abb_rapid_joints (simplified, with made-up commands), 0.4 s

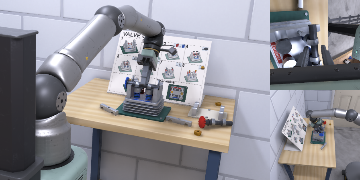R joints 6 60 -10 47 1 105 76, 614 -120 124, -53 0 -85, -85 0 53, 30. Torso joints 518. Camera -808 -461 545, 92 24 -29, 28 -96 8
MoveAbsJ [5.8,59.7,-10.1,47.1,1.5,104.8,76.4], v10, fine, tool0;
g_MoveTo 30.2;
Set_torso [518.1];

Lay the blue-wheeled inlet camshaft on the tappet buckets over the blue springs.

MoveAbsJ [5.9,59.8,-10.0,47.0,1.7,105.1,76.3], v10, fine, tool0;
g_MoveTo 0.3;
